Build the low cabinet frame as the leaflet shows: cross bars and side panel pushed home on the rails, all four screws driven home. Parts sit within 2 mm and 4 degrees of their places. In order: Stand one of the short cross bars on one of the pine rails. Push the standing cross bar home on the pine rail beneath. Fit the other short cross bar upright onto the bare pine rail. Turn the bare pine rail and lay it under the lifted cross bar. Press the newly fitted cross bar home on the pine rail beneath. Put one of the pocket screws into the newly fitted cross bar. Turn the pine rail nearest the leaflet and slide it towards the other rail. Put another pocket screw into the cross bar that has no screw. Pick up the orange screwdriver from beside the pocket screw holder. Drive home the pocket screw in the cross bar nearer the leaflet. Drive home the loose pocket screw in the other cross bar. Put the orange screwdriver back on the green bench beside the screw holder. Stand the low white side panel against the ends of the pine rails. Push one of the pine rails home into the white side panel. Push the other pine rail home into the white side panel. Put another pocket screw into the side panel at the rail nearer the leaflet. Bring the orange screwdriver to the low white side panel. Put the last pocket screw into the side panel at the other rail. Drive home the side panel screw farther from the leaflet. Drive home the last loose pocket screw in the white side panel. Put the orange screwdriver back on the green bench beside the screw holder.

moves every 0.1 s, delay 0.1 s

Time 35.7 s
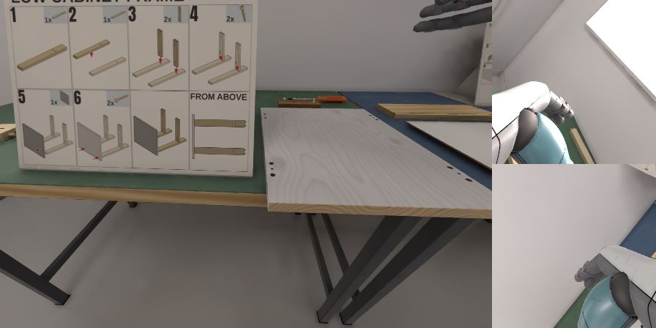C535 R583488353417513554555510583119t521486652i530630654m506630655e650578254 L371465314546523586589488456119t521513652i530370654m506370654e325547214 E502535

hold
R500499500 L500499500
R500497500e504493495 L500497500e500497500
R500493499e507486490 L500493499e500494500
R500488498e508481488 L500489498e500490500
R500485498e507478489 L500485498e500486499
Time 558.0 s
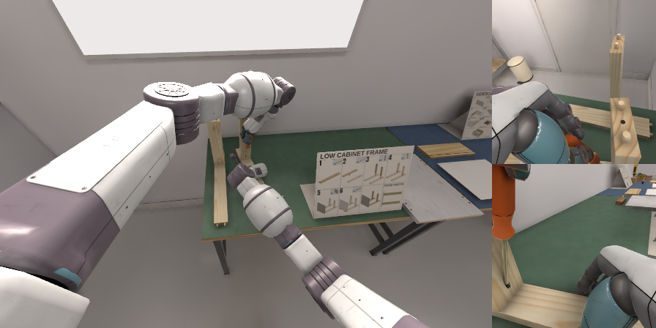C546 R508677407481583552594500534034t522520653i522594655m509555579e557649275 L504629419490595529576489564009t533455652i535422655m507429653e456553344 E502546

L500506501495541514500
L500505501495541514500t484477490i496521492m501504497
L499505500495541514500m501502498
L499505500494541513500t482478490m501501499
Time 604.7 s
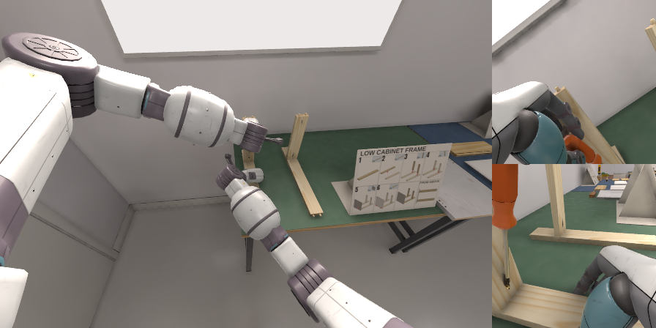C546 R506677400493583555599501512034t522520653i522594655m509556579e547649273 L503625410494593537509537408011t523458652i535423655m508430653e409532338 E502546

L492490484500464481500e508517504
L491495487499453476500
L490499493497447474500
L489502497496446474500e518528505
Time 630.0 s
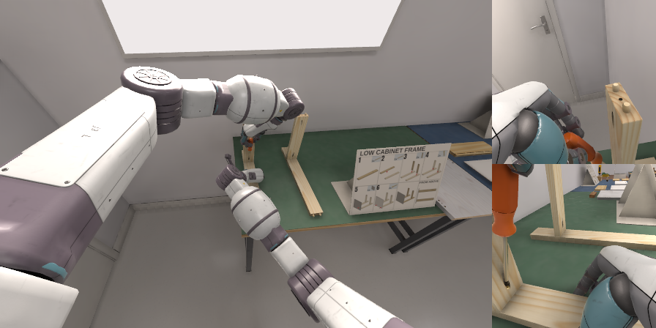C546 R506677400493583555599501512034t522520653i522594655m509556579e547649274 L506629412493595529597500524010t527456652i535421655m508431652e447545345 E502546

L498508500498540514500
L498508501497540514500e482484499
L497508501497541514500e479483498
L497508501497541514500e474486498
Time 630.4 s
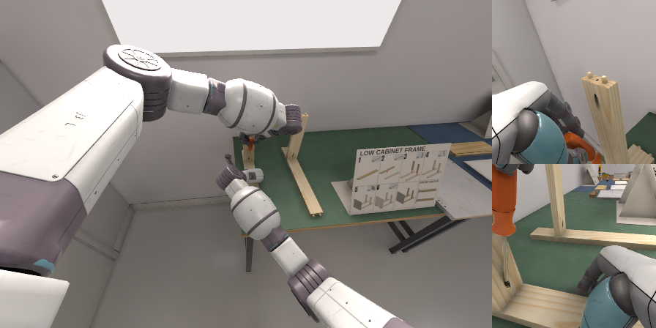C546 R506677400493583555599501512034t522520653i521594654m509556579e547649274 L505629411491595531593519470010t527456652i535421655m508431652e442537345 E502546

L496508501498541514500e467492497
L497508501497541514500e465491496
L496507502497541513500e468483494
L496507502497541513500
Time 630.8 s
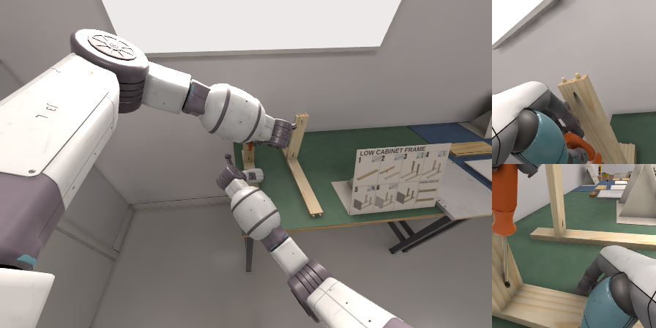C546 R506677400493583555599501512034t521520653i521594654m509556579e547649274 L505629411489593534557534425010t527456652i535421655m508431652e431531343 E502546

L496508502497541513500
L497506502497541514500
L497506502497540514500e460495489
L497506502497539513500e447515487
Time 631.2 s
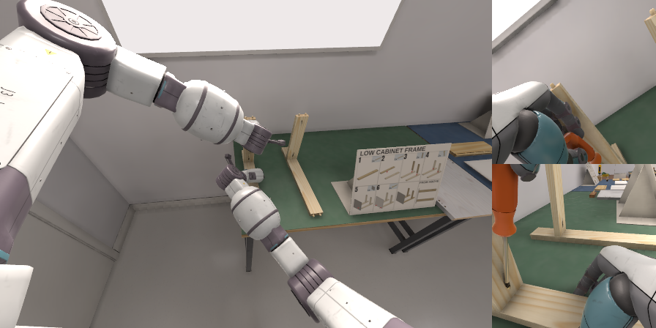C546 R506677400493583555599501512034t521520653i521594654m509556579e547649274 L504629412491593537502537407010t527456652i535421655m509431652e420521340 E502546

L496505501498528508500e455520490
L495505501499514503500e476512494
Le492506498
hold
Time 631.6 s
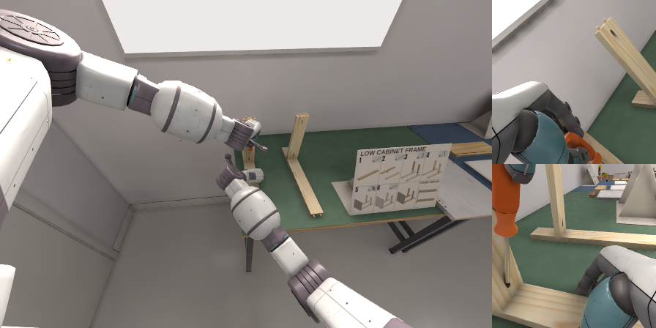C546 R506677400493583555599501512034t522520653i521594654m509556579e547649273 L504629412493592538463533413009t529456652i534420655m508432652e406524336 E502546

hold
L499504500500486495500
L498502499501473490500
L500501497501470490500
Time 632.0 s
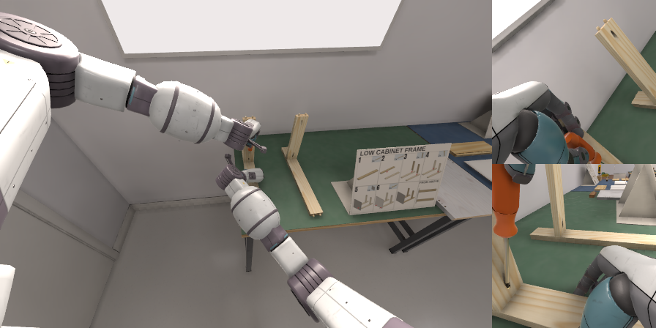C546 R506677400493583555599501512034t521520653i521594654m509556579e547649274 L503629412493592538468534411009t529456652i534421655m509432652e405526337 E502546

L501498498502476493500
L501493497501484496500
L500489494501489497500
L497485489501486493500
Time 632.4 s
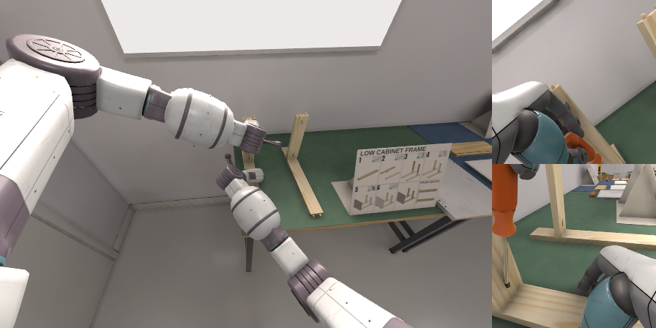C546 R506677400493583555599501512034t521520653i521594654m509556579e546649273 L503628410492593537504537407010t527456652i535421655m509431652e410532338 E502546

L495487484500477488500
L493490485500464482500e509517504
L492495487499453477500e515527506
L491499492498447474500
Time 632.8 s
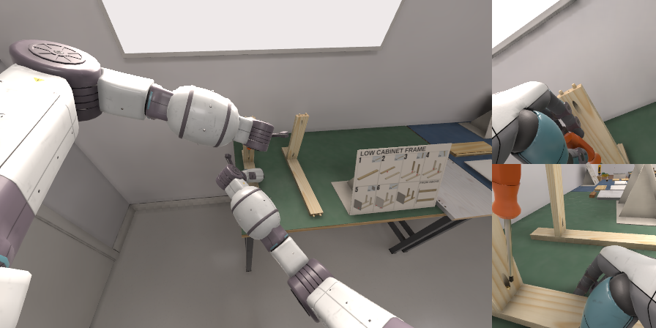C546 R506677400493583555599501512034t521520653i521594654m509556579e547649273 L502622406497593536537534414010t527456652i535421655m509431652e411535339 E502546

L489503497496446473500e516528504
L489503499494446474500e518509504
L490501500493446474500e517493504
L492501500492446475500e511496503
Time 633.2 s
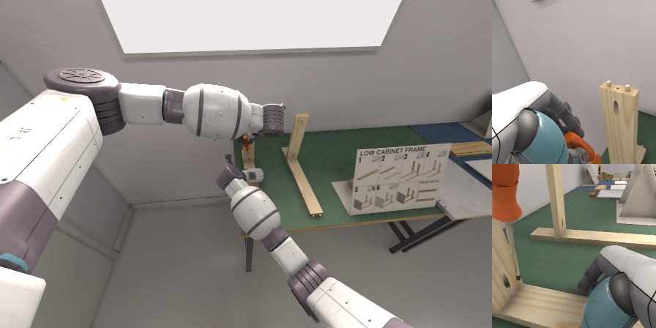C546 R506677400493583555599501512034t521520653i521594654m509556579e547649273 L498622403508594533593505463010t527456652i535421655m509431652e416545340 E502546

L493501501490446475500e505498502
L494501502489447476500t496476490e499506500
L494499503489447476500e492515498
L495500503488447477500
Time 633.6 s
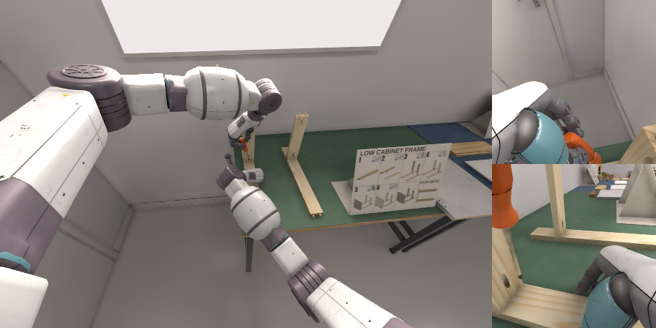C546 R506677400493583555599501512034t521520653i521594654m509556579e546649273 L496622404517593532589472536010t527456652i535421655m509431652e417544341 E502546

L497500503488447478500
L498499503488448479500
L500499503488448480500
L501498503489447480500
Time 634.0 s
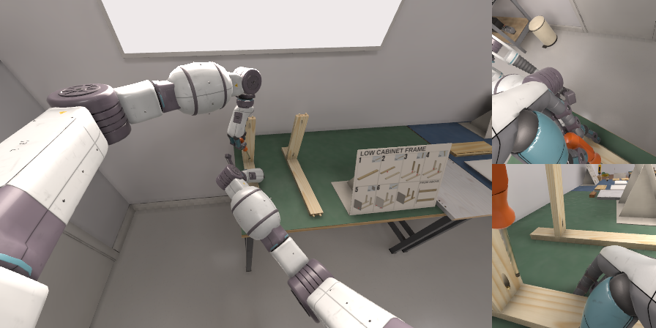C546 R506677400493583555599501512034t521520653i521594654m509556579e547649273 L495622404522592532530462588010t527456652i535421655m509431652e412553339 E502546

L503499502490447481500e468529484
L503498502490447483500
L505498502491447484500
L507498502493447485500
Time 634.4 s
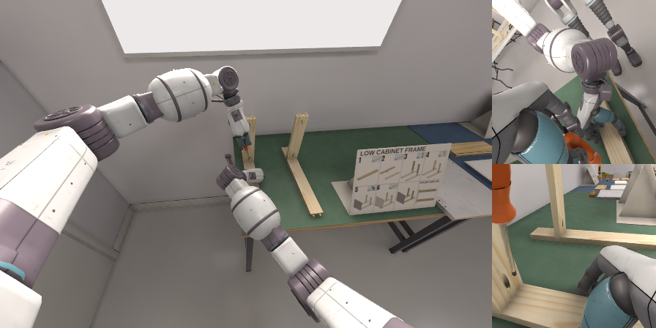C546 R506677400493583555599501512034t521520653i521594654m509556579e547649273 L496622406519592534455477586010t527456652i535421655m509431652e401563334 E502546

L509499500494449486500
L509498499496454487500
L509499499498460489500
L509499500499464490500
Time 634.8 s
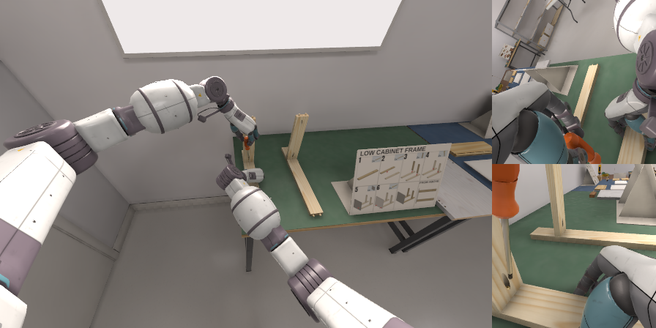C546 R506677400493583555599501512034t521520653i521594654m509556579e547649273 L499621406509593537407494537010t527456652i535421655m509431652e387568326 E502546

L511500502499466492500
L512503504500468494500e500511497
L510506508501478497500e506518500
L504511511
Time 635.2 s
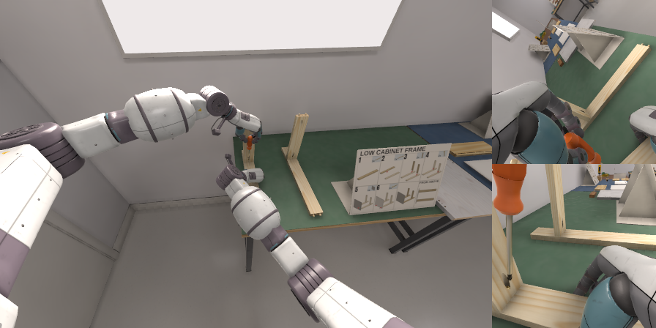C546 R506677400493583555599501512034t521520653i521594654m509556579e547649273 L503621407500593537401504490010t527456652i535421655m509431652e383568324 E502546

L499508510
hold
hold
hold
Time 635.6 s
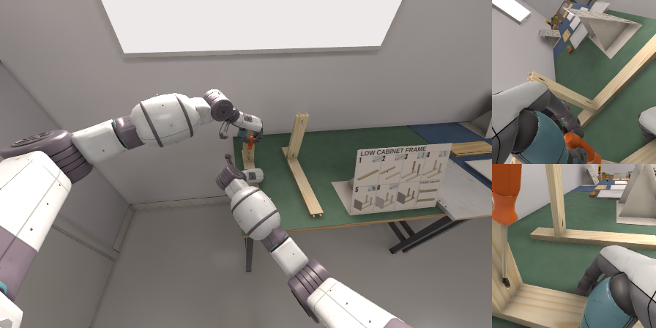C546 R506677399493583555599501512034t521520653i521594654m509556579e547649273 L504624410498593538402505481010t527456652i535421655m509431652e385572324 E502546

hold
L499503503498500498500
L498504505497500497500
L498505506498500497500
